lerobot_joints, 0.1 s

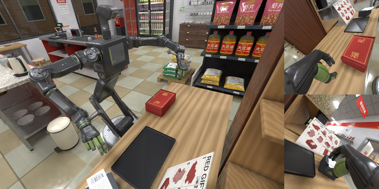R joints 40 92 -80 99 -48 -37 144, 473 -570 919, 62 -20 -76, 72 -23 65, 28, tips 15 26 124, 23 68 126, 6 68 125, -10 40 66, -22 39 60. L joints 83 54 -87 90 102 -51 -3, 533 190 968, -16 -20 -97, -79 61 0, 26, tips 15 -27 124, 24 -68 126, 6 -67 125, -10 -40 66, -22 -39 60. Torso joints 435. Base. Camera 868 -758 1477, -49 67 -56, 83 56 -7
{"right_j1.pos": 39.6, "right_j2.pos": 92.1, "right_j3.pos": -80.0, "right_j4.pos": 99.2, "right_j5.pos": -47.7, "right_j6.pos": -36.7, "right_j7.pos": 144.5, "right_grip.pos": 29, "right_thumb_x.pos": 15.0, "right_thumb_y.pos": 25.5, "right_thumb_z.pos": 124.3, "right_index_x.pos": 23.4, "right_index_y.pos": 68.3, "right_index_z.pos": 125.6, "right_middle_x.pos": 6.2, "right_middle_y.pos": 67.9, "right_middle_z.pos": 125.5, "right_ring_x.pos": -9.5, "right_ring_y.pos": 39.7, "right_ring_z.pos": 65.5, "right_little_x.pos": -21.6, "right_little_y.pos": 39.2, "right_little_z.pos": 59.5, "left_j1.pos": 82.7, "left_j2.pos": 53.9, "left_j3.pos": -86.9, "left_j4.pos": 90.3, "left_j5.pos": 102.4, "left_j6.pos": -50.8, "left_j7.pos": -2.6, "left_grip.pos": 27, "left_thumb_x.pos": 14.6, "left_thumb_y.pos": -26.5, "left_thumb_z.pos": 124.4, "left_index_x.pos": 24.0, "left_index_y.pos": -67.8, "left_index_z.pos": 125.7, "left_middle_x.pos": 6.2, "left_middle_y.pos": -67.5, "left_middle_z.pos": 125.4, "left_ring_x.pos": -9.6, "left_ring_y.pos": -40.5, "left_ring_z.pos": 65.7, "left_little_x.pos": -21.6, "left_little_y.pos": -39.1, "left_little_z.pos": 59.6, "t1.pos": 435.3, "forward.pos": 0.0, "left.pos": 0.0, "turn_left.pos": 0.0}

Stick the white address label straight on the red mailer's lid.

{"right_j1.pos": 38.7, "right_j2.pos": 90.8, "right_j3.pos": -80.3, "right_j4.pos": 89.8, "right_j5.pos": -57.4, "right_j6.pos": -36.3, "right_j7.pos": 157.2, "right_grip.pos": 29, "right_thumb_x.pos": 14.6, "right_thumb_y.pos": 25.3, "right_thumb_z.pos": 124.8, "right_index_x.pos": 23.4, "right_index_y.pos": 68.4, "right_index_z.pos": 125.6, "right_middle_x.pos": 6.2, "right_middle_y.pos": 67.9, "right_middle_z.pos": 125.5, "right_ring_x.pos": -9.5, "right_ring_y.pos": 39.8, "right_ring_z.pos": 65.3, "right_little_x.pos": -20.7, "right_little_y.pos": 39.4, "right_little_z.pos": 59.8, "left_j1.pos": 82.7, "left_j2.pos": 53.9, "left_j3.pos": -86.9, "left_j4.pos": 90.3, "left_j5.pos": 102.4, "left_j6.pos": -50.8, "left_j7.pos": -2.7, "left_grip.pos": 27, "left_thumb_x.pos": 14.7, "left_thumb_y.pos": -26.2, "left_thumb_z.pos": 124.5, "left_index_x.pos": 24.0, "left_index_y.pos": -67.7, "left_index_z.pos": 125.7, "left_middle_x.pos": 5.9, "left_middle_y.pos": -67.3, "left_middle_z.pos": 125.8, "left_ring_x.pos": -9.6, "left_ring_y.pos": -40.5, "left_ring_z.pos": 65.5, "left_little_x.pos": -21.4, "left_little_y.pos": -39.1, "left_little_z.pos": 59.0, "t1.pos": 435.3, "forward.pos": 0.2, "left.pos": -0.1, "turn_left.pos": 0.0}
